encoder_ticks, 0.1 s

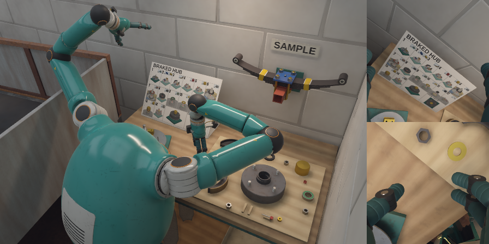R joints 97 48 -61 127 -84 98 44, 338 -62 125, 1 0 -100, -56 -83 -1, 57, tips 0 -38 146, 12 36 147, -12 37 147. L joints 143 99 -64 116 -90 106 2, 410 352 508, 76 21 -61, 54 -72 43, 126, tips 0 75 145, 12 -74 147, -12 -74 147. Torso joints 450. Base. Camera -410 -679 1010, 58 54 -61, 66 -75 -4
3156,2594,1350,3489,1087,3159,2550,57,0,-38,146,12,36,147,-12,37,147,3673,3172,1315,3368,1022,3250,2068,126,0,75,145,12,-74,147,-12,-74,147,450,0,0,2048

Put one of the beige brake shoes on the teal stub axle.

3094,2694,1372,3546,1076,3153,2283,58,0,-39,146,12,37,147,-12,37,147,3673,3172,1315,3368,1022,3250,2068,126,0,75,145,12,-74,147,-12,-74,147,450,0,0,2048
